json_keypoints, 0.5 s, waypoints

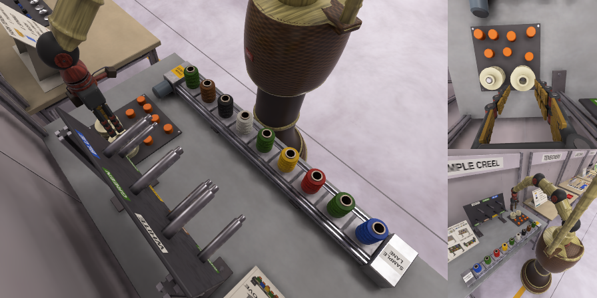R 767 125 165, 0 -1 -100, -30 95 -1, 59. Base. Camera 617 723 820, -19 -47 -86, -91 41 -2
{"arm": {"points": [767.9, 126.2, 284.6, 779.4, 87.5, 164.8, 755.3, 163.2, 164.4]}, "base": [0.0, 0.0, 0.000]}

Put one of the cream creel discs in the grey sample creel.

{"arm": {"points": [769.8, 127.2, 212.3, 781.2, 89.3, 92.3, 757.1, 165.0, 92.4]}, "base": [0.0, -0.1, 0.000]}
